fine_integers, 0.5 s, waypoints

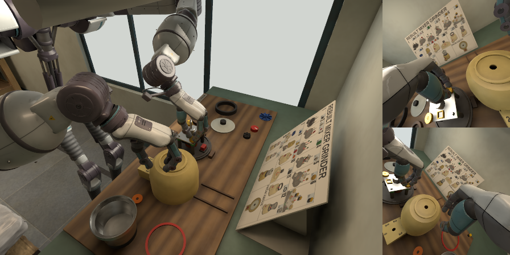R 744 -215 196, 0 1 -100, 86 51 1, 27, tips 22 34 153, 33 82 155, 9 82 155. L 724 6 125, 0 1 -100, -98 -20 -1, 3, tips 22 -45 153, 33 -71 155, 9 -67 152. Base. Camera 1026 -508 629, -40 67 -62, 87 50 -2
74414,-21534,19635,15588,27267,120,2746,2156,3390,15278,3347,8174,15468,887,8178,15462,72406,620,12537,-24239,19784,90,339,2158,-4541,15337,3346,-7119,15480,881,-6721,15239,0,0,0

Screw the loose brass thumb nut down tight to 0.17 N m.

74528,-21604,19543,15593,27268,102,2781,2169,3378,15279,3251,8182,15484,891,8286,15467,72289,734,12575,-15133,27562,109,754,2110,-4445,15291,3374,-7040,15451,998,-7720,15784,14,-55,-7
